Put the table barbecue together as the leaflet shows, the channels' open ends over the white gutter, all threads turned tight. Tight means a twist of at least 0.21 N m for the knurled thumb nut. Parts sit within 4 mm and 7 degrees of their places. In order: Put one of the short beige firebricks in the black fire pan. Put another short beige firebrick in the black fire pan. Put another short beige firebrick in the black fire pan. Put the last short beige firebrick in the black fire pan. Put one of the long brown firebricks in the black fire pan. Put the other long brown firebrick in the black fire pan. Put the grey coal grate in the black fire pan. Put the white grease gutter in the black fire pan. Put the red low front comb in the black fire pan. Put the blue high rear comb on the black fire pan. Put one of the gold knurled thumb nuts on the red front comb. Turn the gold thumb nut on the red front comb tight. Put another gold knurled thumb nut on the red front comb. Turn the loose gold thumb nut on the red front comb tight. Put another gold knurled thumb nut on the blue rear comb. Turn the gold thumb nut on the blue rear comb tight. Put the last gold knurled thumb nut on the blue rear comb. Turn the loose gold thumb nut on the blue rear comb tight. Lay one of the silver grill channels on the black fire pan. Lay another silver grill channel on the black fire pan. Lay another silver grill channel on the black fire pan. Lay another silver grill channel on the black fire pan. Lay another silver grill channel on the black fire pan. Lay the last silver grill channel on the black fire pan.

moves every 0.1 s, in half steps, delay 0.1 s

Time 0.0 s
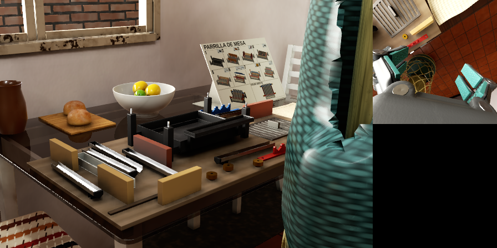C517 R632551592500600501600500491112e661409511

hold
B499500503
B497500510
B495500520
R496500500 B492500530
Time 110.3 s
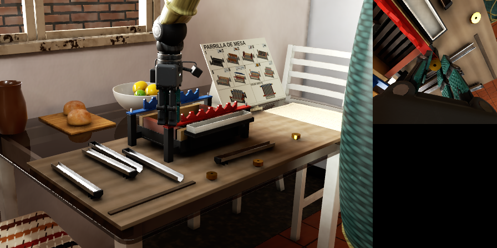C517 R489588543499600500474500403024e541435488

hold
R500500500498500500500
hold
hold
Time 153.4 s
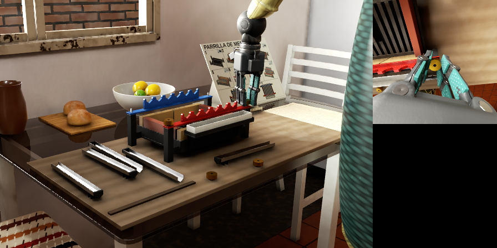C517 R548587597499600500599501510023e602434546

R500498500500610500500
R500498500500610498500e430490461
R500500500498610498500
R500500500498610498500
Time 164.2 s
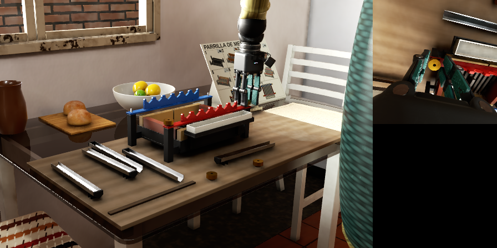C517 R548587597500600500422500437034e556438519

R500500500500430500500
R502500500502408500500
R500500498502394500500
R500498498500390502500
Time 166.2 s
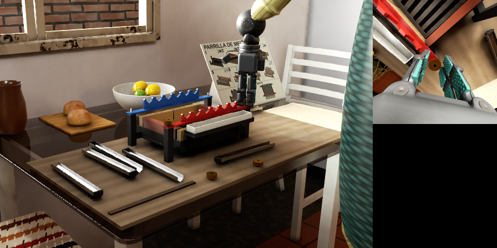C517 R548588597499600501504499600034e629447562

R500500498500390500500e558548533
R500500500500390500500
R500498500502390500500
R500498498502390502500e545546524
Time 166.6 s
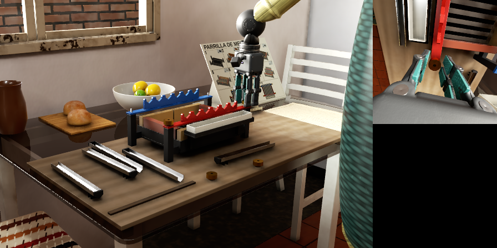C517 R548588597500600500436500577034e638454567

R498500496500392500500
R500500498500394500500e535542520
R500500500502394500500
R500500498502394500500e529538513
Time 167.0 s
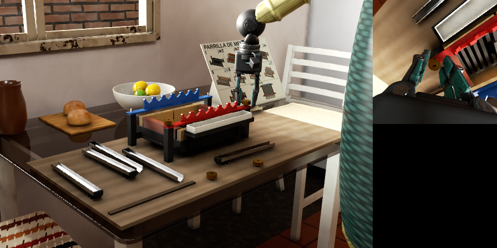C517 R548588597500600500400500507034e646463572

R500498498500394500500
R500500498500396500500
R498500500500400500500e519530511
R500500498500420500500
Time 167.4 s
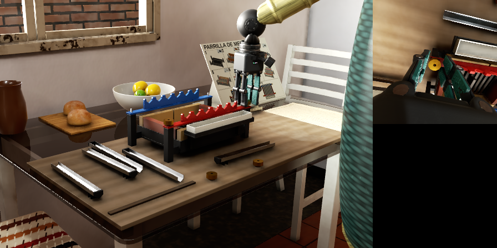C517 R548588597500600501425500434034e651470574

R500500498500446500500
R500498498500474500500
R498498498500492500500
hold
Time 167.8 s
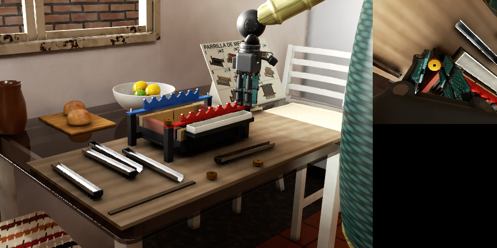C517 R548588597500600500452500412034e653474575

hold
R500500500500502500481
hold
hold
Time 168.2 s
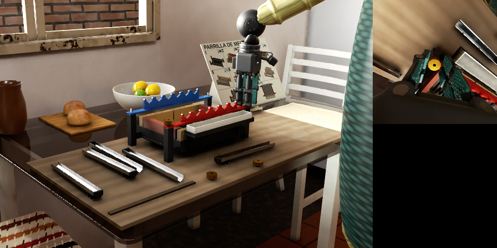C517 R548588597500600500451500413026e653474575

hold
R500498498500506500500
R500498498500532500500
R500498498500560500500
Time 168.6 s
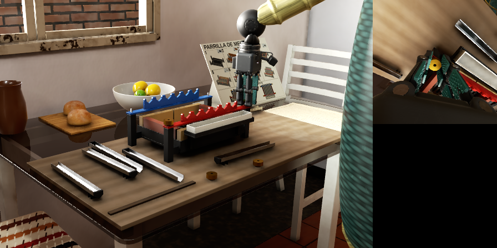C517 R548588597500600500447500415023e653474575

R498498498500584500500e488480493
R498498498500598500500
R498498498500604500500e480474491
R498498498500606500500
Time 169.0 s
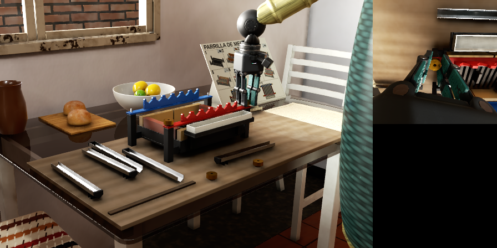C517 R548588597499600501407500464023e650469574

R498498498498606500500
R498498498498604500500e473464485
R498498498500606500500
R498498498500610500500e463460480
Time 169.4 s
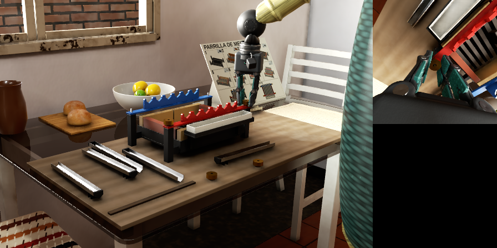C517 R548588597499600501414499551023e643460570

R498498498498612500500
R498498498498612500500
R498498498498610500500e447454473
R498498498498610498500
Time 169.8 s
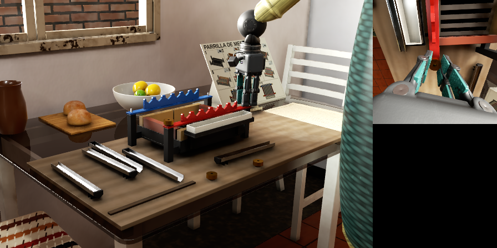C517 R548588597499600501480499598023e633450564

R498498498498610498500e441458469
R498498498498610498490
R498498498498610498500
R498498498498610498500e432464463
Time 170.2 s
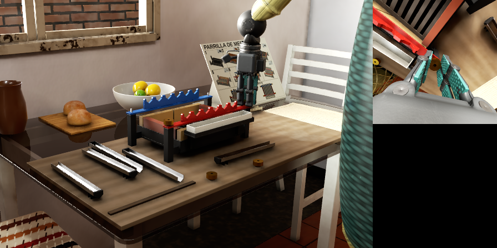C517 R548588597499600501550500586023e624443559

R498498498498610498500
R500498498498612500500
R500498498498612498500
R500498498498610498500e428480458
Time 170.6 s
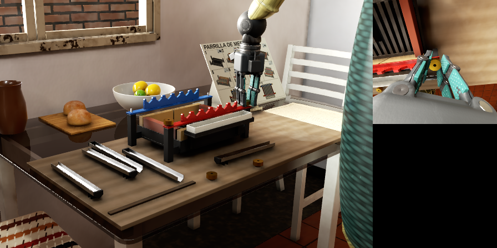C517 R548588597499600500598501520023e609436551

R500498498500610498500
R500498498498610498500e428488458
R500498498498610498500
R500498498498610498500e428496458
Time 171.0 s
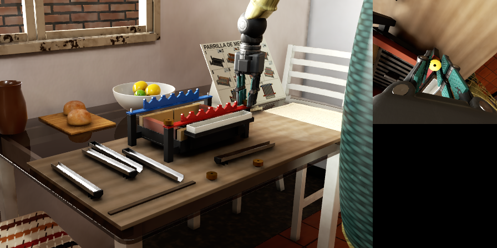C517 R548588597498600500581502441023e594432542

R500498498498610498500
R500498498498610498500
R500498498498610498500e428508458
R500498498496610498500
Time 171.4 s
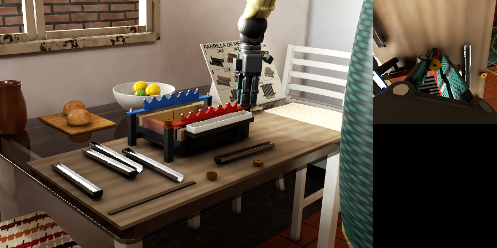C517 R548588597498600501511501401023e579432533

R500498498496610498500
R500498498496608498500
R500498498498588498500e440520463
R500498498498562498500
